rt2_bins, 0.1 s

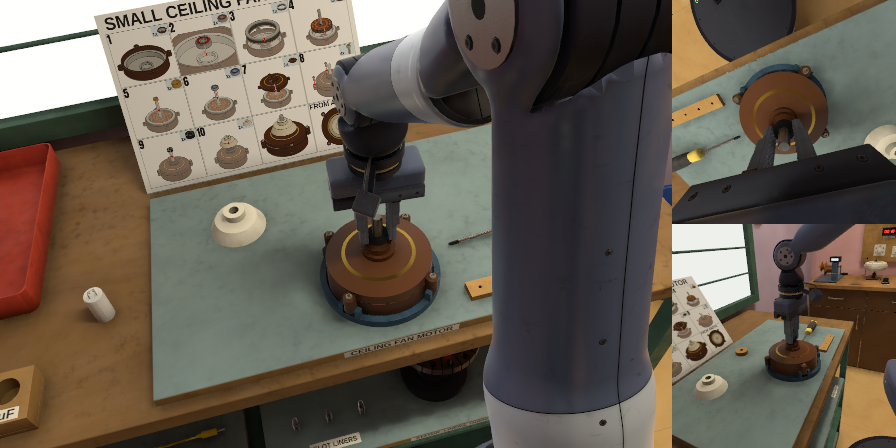R 439 -83 116, 1 0 -100, 40 92 0, 26. Base. Camera 22 190 674, 61 -31 -73, -53 -84 -8

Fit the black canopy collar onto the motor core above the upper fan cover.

0 128 128 128 128 128 128 255 128 128 128
